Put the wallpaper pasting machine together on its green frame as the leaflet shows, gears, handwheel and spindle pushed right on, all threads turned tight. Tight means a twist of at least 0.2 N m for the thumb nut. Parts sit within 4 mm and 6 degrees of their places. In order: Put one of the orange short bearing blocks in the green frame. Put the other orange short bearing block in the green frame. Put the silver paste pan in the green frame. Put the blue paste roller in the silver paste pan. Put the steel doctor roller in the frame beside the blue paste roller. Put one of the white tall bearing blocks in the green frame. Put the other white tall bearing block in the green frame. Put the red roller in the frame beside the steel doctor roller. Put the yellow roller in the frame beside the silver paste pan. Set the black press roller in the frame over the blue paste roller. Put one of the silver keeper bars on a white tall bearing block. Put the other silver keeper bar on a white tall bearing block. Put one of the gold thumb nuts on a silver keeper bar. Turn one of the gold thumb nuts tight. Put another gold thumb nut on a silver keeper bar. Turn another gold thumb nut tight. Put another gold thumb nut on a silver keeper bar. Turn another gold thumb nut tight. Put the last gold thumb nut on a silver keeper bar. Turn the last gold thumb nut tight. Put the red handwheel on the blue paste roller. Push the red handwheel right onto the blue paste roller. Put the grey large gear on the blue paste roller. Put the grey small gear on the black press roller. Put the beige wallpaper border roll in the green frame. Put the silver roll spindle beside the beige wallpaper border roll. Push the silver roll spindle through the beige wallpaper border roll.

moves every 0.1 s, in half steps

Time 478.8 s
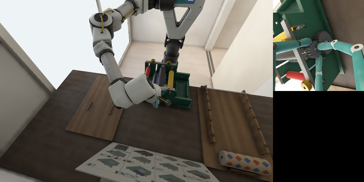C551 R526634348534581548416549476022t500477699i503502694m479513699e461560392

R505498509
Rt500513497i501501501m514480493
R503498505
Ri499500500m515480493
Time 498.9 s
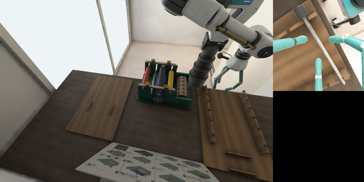C551 R617639367500600500596500529053t500467699i526515699m469518699e537530375

R503504503t500502500i501500500m503498500
Ri506503501
hold
Rt500498500
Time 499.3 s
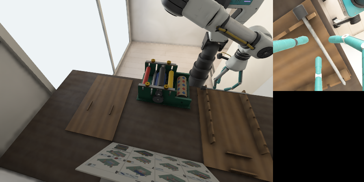C551 R617639367500600500596500529052t500468699i528516699m472516700e537530375

Rt500499500
R502500501
R502516504
R504532508
R504544511
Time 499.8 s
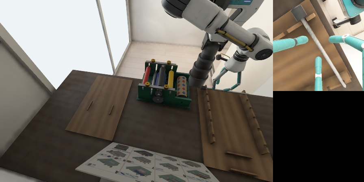C551 R617642368500600500596500529052t500468699i528516699m472516700e537531375

R504542511
R504530508
hold
hold
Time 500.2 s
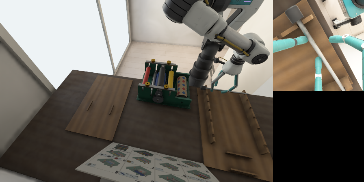C551 R617647369500600500596500529052t500468699i528516699m472516700e538535373

R503500503
hold
hold
hold
Rt500501500i489494500m501500500
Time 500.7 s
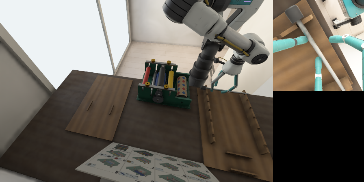C551 R617647369500600500596500529052t500468699i528516699m472516700e539535373

Ri484491497
Rt500501500i484491496
Ri484491496
Ri487493497
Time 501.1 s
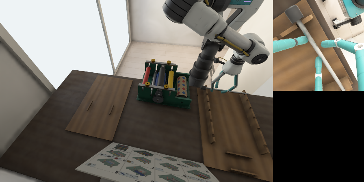C551 R617647369500600500596500529037t500468699i509505696m473516700e539535373

Ri487493497
Ri488493496
Rt500501500i486492495m501500500
Rt500502500i485491493m503500499
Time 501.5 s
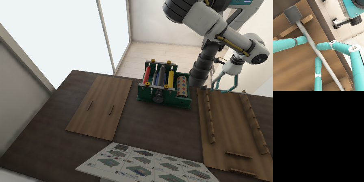C551 R617647369500600500596500529032t500467700i501501695m472515700e539535373

Rt500504500i484491491m504500499
Rt500506500i483491491m505501499
Rt500507499m506501499
Rt500508498i483491491m507502499
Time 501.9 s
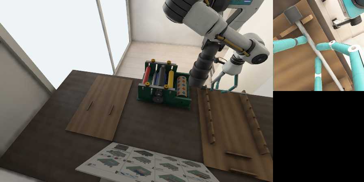C551 R617647369500600500596500529031t500468700i501500695m472515700e539535373

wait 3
R503498500
hold
hold
R503480500
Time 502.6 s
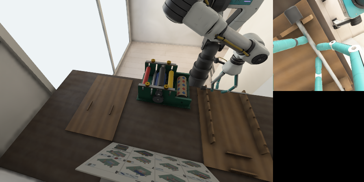C551 R617647369500600500596500529030t500469700i501501695m472516700e539535373

R503460500
R501434498
R497420497500500500500e478450526
R485404487500494500500t500498500i486491492m504500499e466446537
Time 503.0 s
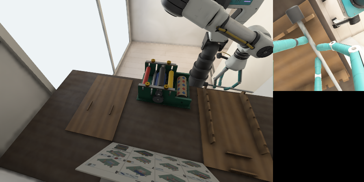C551 R617639368500600500596500529031t500470699i500502695m471515700e537530375

R469396471500486500500i488492494m506500499
R443416444500466500500t500498500i490494495m508501499
R418444418500446500500i491495496m512503498
R396474400499430502500t500503500i492496496m514505498
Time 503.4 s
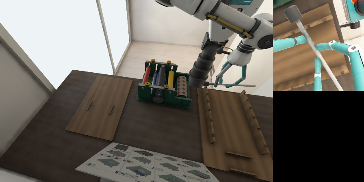C551 R607625359500600500588500547031t500466700i501500695m473515700e528525383

R387486389499422502500t500505500i492496496m514506498
R384492387497418503500
R382494385497416503500e455530532
R382496385497416503500e467526524
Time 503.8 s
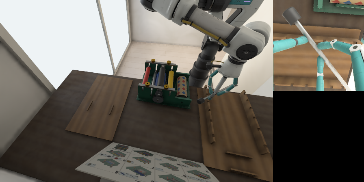C551 R591624342500600499563500578031t500468700i504502695m477518699e518530389

R382496385497416503500e476524516
R382494385497416503500
R382492385497416503500
R382494385497416503500
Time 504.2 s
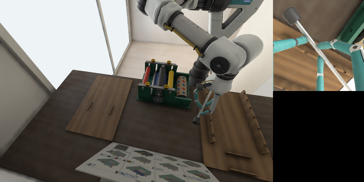C551 R571624323500600499522501598031t500468700i504502695m477519699e515535391

R384498387497418503500
R394514396499426502500
R408534410499438502500
R436562439499458502500
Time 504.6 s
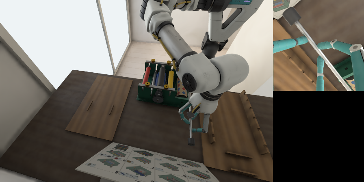C551 R552627304500600500477501597031t500468700i504502695m477519699e518541387

R463582466496476502500
R486590491
R499586504
R504574511
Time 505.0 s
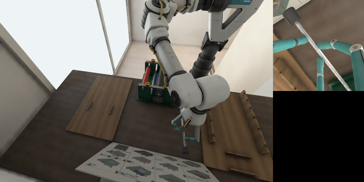C551 R548642301500600498470502595031t500468700i504502695m477519699e519548385

R507560514e500526497
R504538511
hold
hold
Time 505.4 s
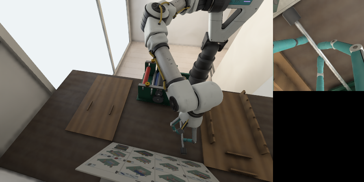C551 R548648303500600498470502595031t500468700i504502695m477519699e518551385

R503498503
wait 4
R503494503
hold
hold
R503496503499506502500
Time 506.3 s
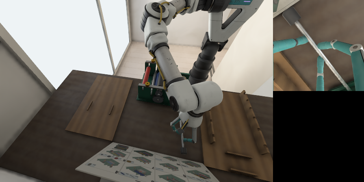C551 R549648303500600498470502595031t500468700i504502695m477519699e518551385

R505496504497512500500
R505498504497516500500
R502496504497516500500
R502496504497512500500
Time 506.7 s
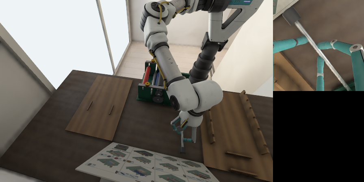C551 R549648303499600496477503597031t500468700i504502695m477519699e518551386

hold
R503496503
hold
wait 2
R503498505
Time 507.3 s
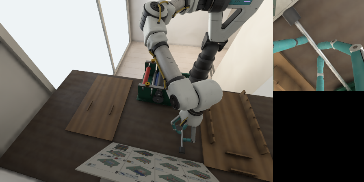C551 R549648303499600496480504598031t500468700i504502695m477519699e517551386

hold
R502498507
R502496507497502500500
R504496511
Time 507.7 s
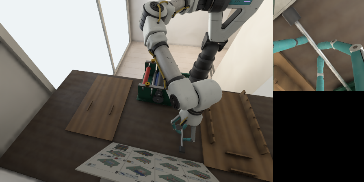C551 R549649304499600496479504598031t500468700i504502695m477519699e517551387

R505496512
R506496515500500500500
R506496515
R507496516
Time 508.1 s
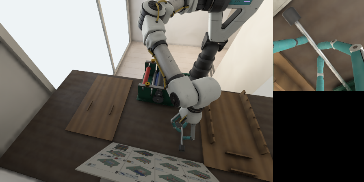C551 R549649305499600495480505598031t500468700i504502695m477519699e515550388

R506496518
R503496503500500500500
hold
hold
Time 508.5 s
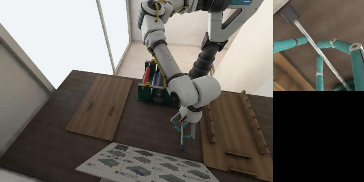C551 R550649306499600494480506598030t500468700i506499695m479516699e515550388

hold
R502496501
hold
R502496501
R501496498503500500500
R500496494506498500500
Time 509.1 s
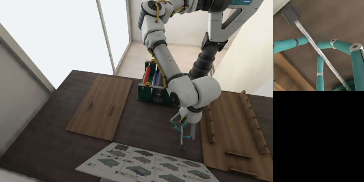C551 R549649306499600495480505598030t500470700i505501696m478517699e515550388

R499496492
hold
R502496501
hold
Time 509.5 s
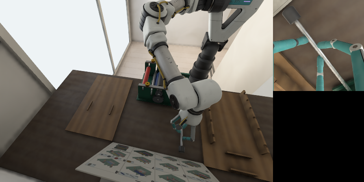C551 R549649305500600497479503598030t500470700i505501696m478517699e517551387

R502496510
R505496512
R506496515
R507496516
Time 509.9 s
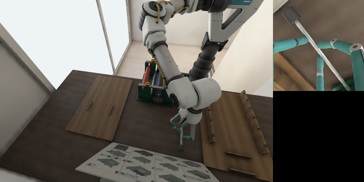C551 R549649306500600497479503598030t500470700i505501696m478517699e516551388

R506496518
R506496518
R506496518
R506496515
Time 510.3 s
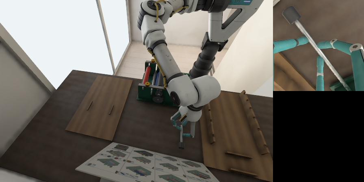C551 R550649309500600497479503598030t500470700i505501696m478517699e515550389

R506496515
R506496515
R506496518
R506496518
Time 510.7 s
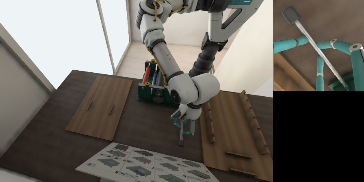C551 R550649311500600497479503598030t500470700i505501696m478517699e513550390

R506496518
R506496515
R505496512
hold
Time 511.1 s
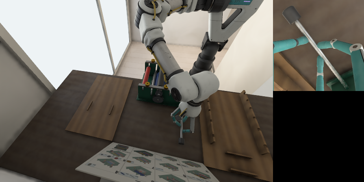C551 R551649313500600497479503598030t500470700i505501696m478517699e512549392

hold
hold
R505496512
R509496523
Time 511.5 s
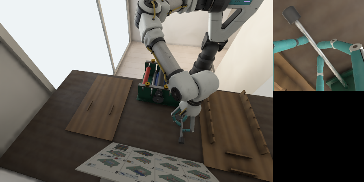C551 R551649314500600497479503598030t500470700i505501696m478517699e512549392

R510498535
R512498542
R513498547
R513496553
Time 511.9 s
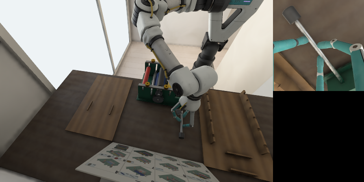C551 R553649321500600497479503598030t500470700i505501696m478517699e509549395

R515496557
R516496558
R516498555e484494523
R514498548503500500500e486494520
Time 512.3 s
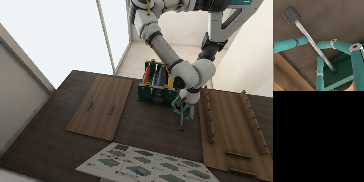C551 R555649329500600496479503598030t500470700i505501696m478517699e506548400

R510498532
R506498518
hold
hold
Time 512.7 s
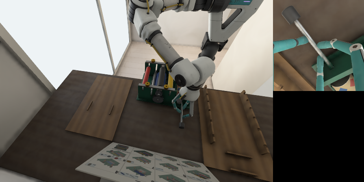C551 R556649332500600497479502598030t500470700i505501696m478517699e505547401

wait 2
R503498503t500499500i494498498m497499500
R504498501t500501500i500500501m500501500
R507498501t500499500i501501500m500501500
R510496498t500499500i501501500m500502500
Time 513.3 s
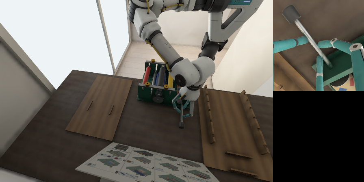C551 R556649333500600498479502598032t500469700i507501697m477517699e505547401

R508484494t500497500i501501499m498502500
R503468490t500497500m497502500
R500458484t500493500i513509501m493502500
R499458486t500496500i518513503m494500500
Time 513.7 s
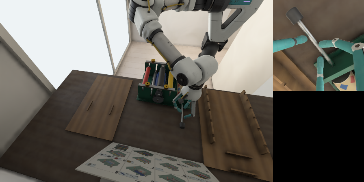C551 R556645331500600498479502598041t500464700i511504696m474520699e505546400

R499470489t500499500i518512503m497498500
R501482496499500502500t500503499
Ri504503500
Rt500502500i502502500m500499500
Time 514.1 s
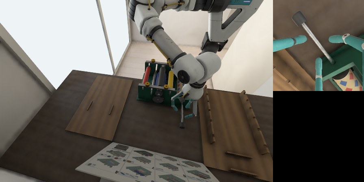C551 R556642329499600497479502598056t500465699i529516699m470518699e506544400

hold
R502498501
R498496490503506500500t500505500i496497500m504497500
R494494469508516499500t500510499i491495500m509494500
R487492437518528500500t500512499i490495500m510494500
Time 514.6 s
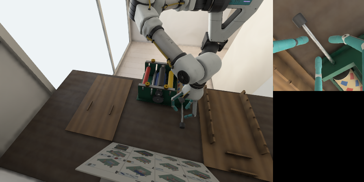C551 R555642328500600499482501598046t500471699i525514699m474515699e506545399

R480490405530542499500t500512500i490495500m510494500
R476490389533550499500t500511500i491494500m510495500
R476488391533550499500t500511500i491494500m510494500
R480492405528546500500t500502499i497498499m503498499
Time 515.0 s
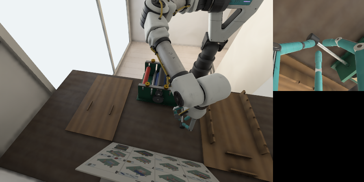C551 R552641315502599514503486599020t500485699i515508699m486508699e520549384

R487506434521534500500t500512496i485492494m515491494
R494524461513522500500t500503501i497499501m503499501
R497540487t500500502m500500502
R500542500t500499501i500500501m501500501
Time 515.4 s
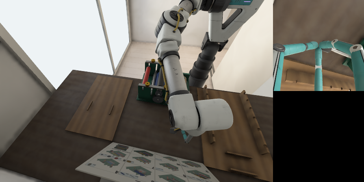C551 R550643305506596526521474594003t500492699i507504698m494504698e534556374

R500532506499502502500t500499500i500500501m499501500
hold
hold
R502498501
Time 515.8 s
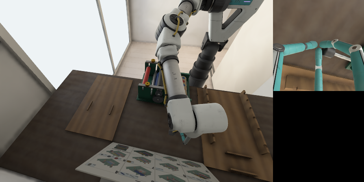C551 R550648305506596526522474594006t500490699i508505700m492505699e533558374

Ri500500499
hold
hold
R505496512
R506498524
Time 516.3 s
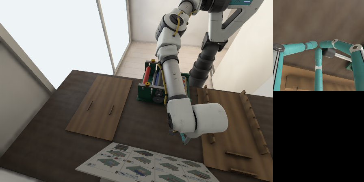C551 R550648305506597525522474594006t500490699i508505699m492505699e533558374

R511498540
R516498555e453482534
R520498569e447478539
R521498578m500501501
